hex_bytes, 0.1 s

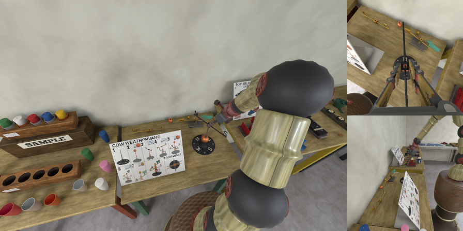R 240 712 578, -28 91 32, 73 -1 68, 25. Base. Camera 1741, 0 74 67, 100 0 0

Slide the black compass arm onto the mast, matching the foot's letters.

7AB7F28BF800800800E47800800800
